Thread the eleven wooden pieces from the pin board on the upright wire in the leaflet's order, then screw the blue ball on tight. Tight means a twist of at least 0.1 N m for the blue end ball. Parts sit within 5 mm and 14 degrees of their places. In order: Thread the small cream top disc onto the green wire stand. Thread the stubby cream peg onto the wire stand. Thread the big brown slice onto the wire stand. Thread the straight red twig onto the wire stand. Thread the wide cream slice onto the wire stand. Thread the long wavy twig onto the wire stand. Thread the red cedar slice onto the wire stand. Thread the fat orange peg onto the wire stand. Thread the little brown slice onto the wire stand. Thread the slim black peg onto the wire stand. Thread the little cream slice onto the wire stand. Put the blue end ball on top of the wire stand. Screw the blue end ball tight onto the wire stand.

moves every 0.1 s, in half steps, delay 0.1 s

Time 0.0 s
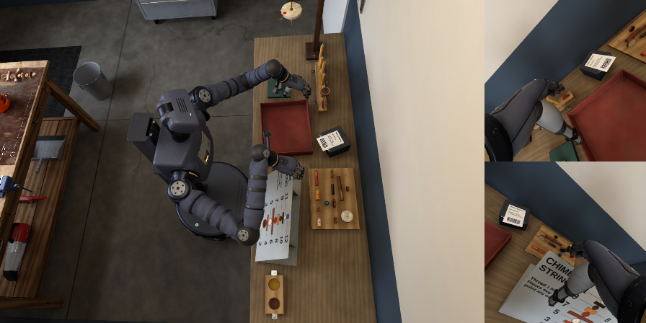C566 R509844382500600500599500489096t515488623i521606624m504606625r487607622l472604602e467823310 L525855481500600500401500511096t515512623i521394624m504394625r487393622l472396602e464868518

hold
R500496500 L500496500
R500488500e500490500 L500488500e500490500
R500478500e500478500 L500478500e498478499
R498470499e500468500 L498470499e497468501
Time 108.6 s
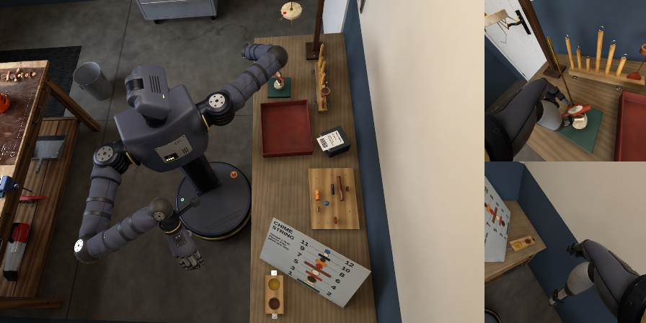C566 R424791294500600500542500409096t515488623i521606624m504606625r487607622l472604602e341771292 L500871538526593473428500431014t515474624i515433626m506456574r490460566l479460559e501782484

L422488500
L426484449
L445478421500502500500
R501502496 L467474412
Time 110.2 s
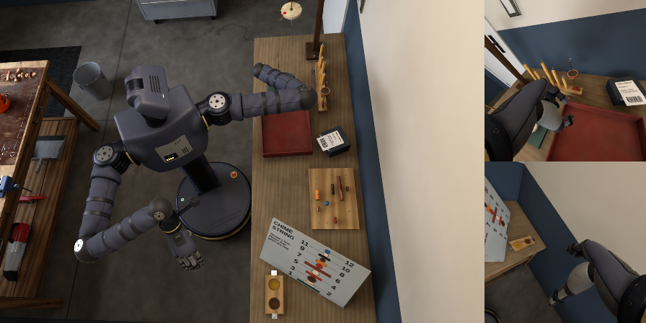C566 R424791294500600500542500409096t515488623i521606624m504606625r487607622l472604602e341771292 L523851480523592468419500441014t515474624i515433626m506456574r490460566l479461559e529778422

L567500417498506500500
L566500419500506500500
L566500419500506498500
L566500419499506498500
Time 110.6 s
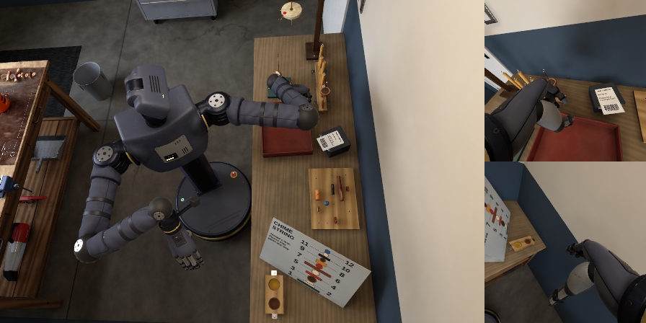C566 R424791294500600500542500409096t515488623i521606624m504606625r487607622l472604602e341771292 L538851461522592467417500445014t515474624i515433626m506456574r490460566l479461559e525774400

L567500417498506500500
L567500417500506500500e468470429
L563504416500506500500
L559508415498506500500
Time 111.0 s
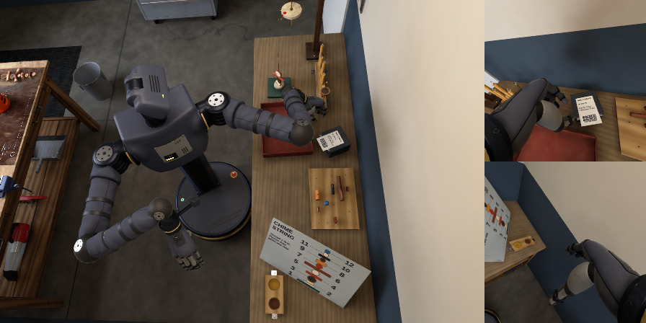C566 R424791294500600500542500409096t515488623i521606624m504606625r487607622l472604602e341770292 L553852442520592465414499449014t515474624i515433626m506456574r490460566l479461559e518768383

L555516414500506498500
L549526413500506498500e470496454
L540536411500508500500e474506463
L531544411500508500500e474516463
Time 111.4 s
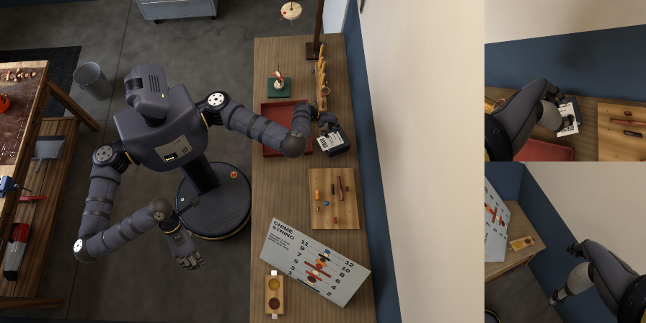C566 R424791294500600500542500409096t515488623i521606624m504606625r487607622l472604602e341770292 L564857423519591464411500454014t515474624i515433626m506456574r490460566l479461559e512767373

L523552413500506500500e473530465
L516558413499506498500e472536462
L512560416499506498500e471540464
Re500500500 L512562416500504500500e472540471
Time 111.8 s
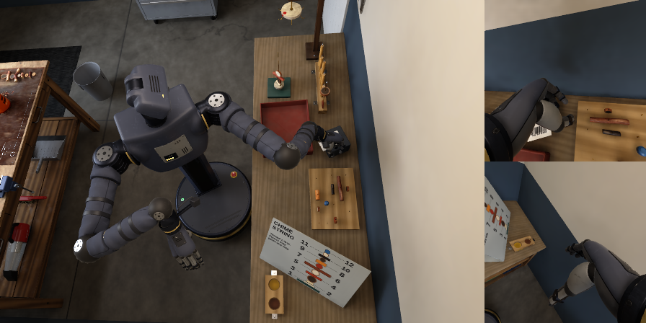C566 R424791294500600500542500409096t515488623i521606624m504606625r487607622l472604602e341770292 L568870403518591462409500458014t515474624i515433626m506456574r490460566l479461559e506774365

L511562418500504500500e465554467
L511560420498506500500e457564465
L507558434500506500500e466558478
L506552450500504498500e481542491
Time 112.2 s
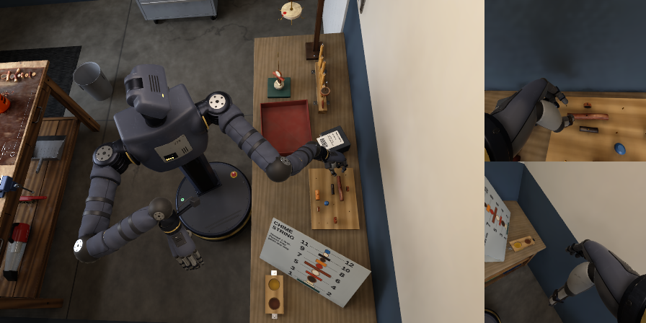C566 R424791293500600500542500409096t515488623i521606624m504606625r487607622l472604602e341770292 L570884386516591461408499462014t515474624i515433626m506456574r490460566l479461559e498787359

L505540472e492534500
L503528488e494526501
L499518496e496518501
L499510498e500510502
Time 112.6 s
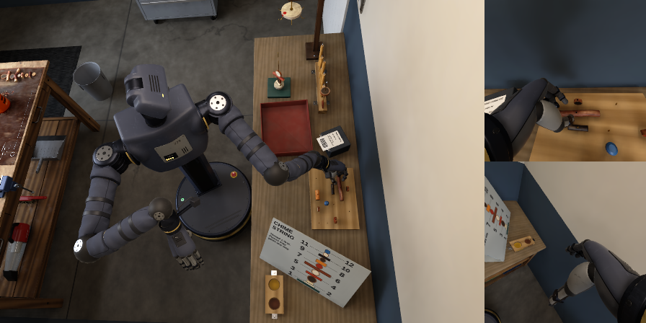C566 R424791294500600500542500409096t515488623i521606624m504606625r487607622l472604602e341770292 L571891382516591461407500462014t515474624i515433626m506456574r490460566l479461559e497793359

Le498504500
L500500500
hold
hold
L505512495
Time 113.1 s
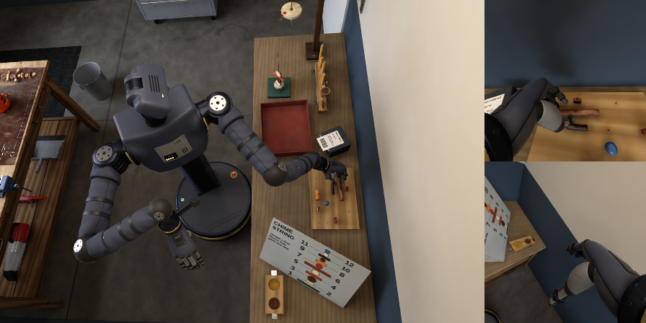C566 R424791294500600500542500409096t515488623i521606624m504606625r487607622l472604602e341770292 L571891382516591461407500462014t515474624i515433626m506456574r490460566l479461559e496793359

L511526490
L513536487500502502500
L513538487
L508534492
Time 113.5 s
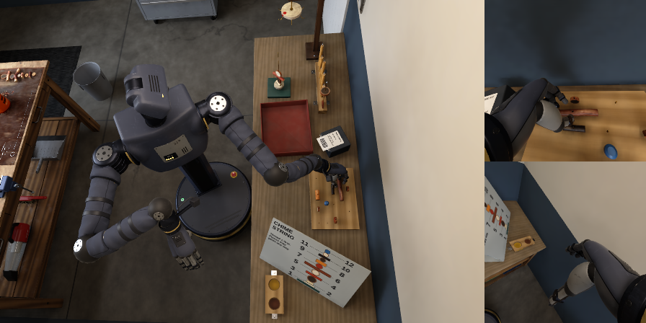C566 R424791294500600500542500409096t515488623i521606624m504606625r487607622l472604602e341770292 L573898379515591461407499463014t515474624i515433626m506456574r490460566l479461559e497799361

L503528497
L500524498
L500522500
L500512500
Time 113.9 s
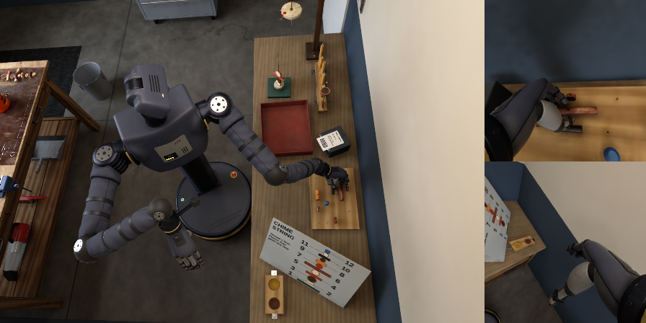C566 R424791294500600500542500409096t515488623i521606624m504606625r487607622l472604602e341770292 L574904378515591461407499464014t515474624i515433626m506456574r490460566l479461559e496805363

hold
Lt500495500i500505500
hold
Lt500495500i500506500
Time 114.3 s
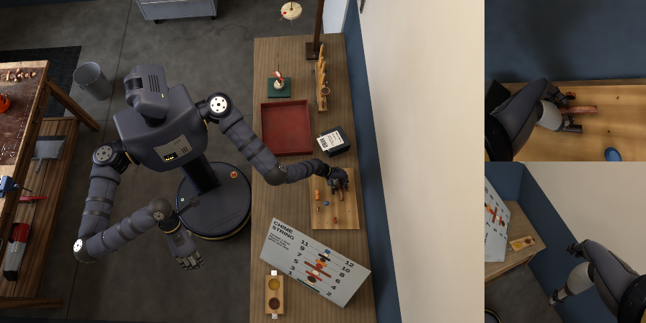C566 R423791294500600500542500409096t515488623i521606624m504606625r487607622l472604602e341770292 L574905379515591461407500463010t515471624i515436626m506456574r490460566l479461559e496805363

Lt500496500i501507500
Lt500496500i501507500
Lt500496499i501506498
Lt500490496i501512495m500500498r500499498l500499498
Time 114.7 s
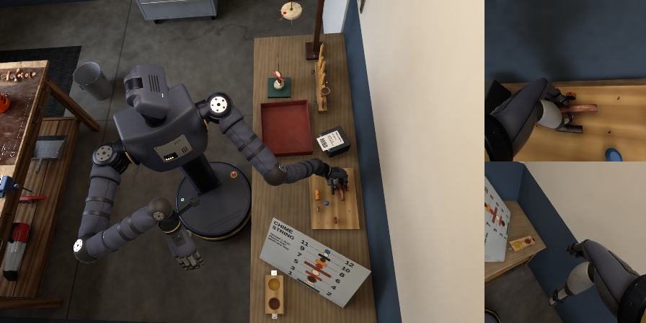C566 R423791294500600500542500409096t515488623i521606624m504606625r487607622l472604602e341770292 L574904379515591461407500463007t515469625i516438627m506456574r490460566l479461559e496805363

R500500500 L499504496t501483494i502517493m500500497r500500497l501500497
Lt501483494m500500497r500500497l501499497
Li503516494m500500497r500500497l501499497
Lm500500497r500500497
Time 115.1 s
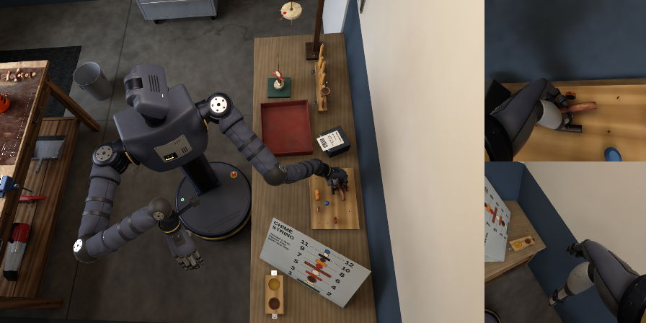C566 R423791294500600500542500409096t515488623i521606624m504606625r487607622l472604602e341770292 L574905379515591461407500463005t516468624i516440625m507456570r490460562l479460556e496805363

L500502500m500500497r500500497l500500498
hold
Lt501484495m500500497r500499497l500500498
R502500500
L500496500m500500497l500499498
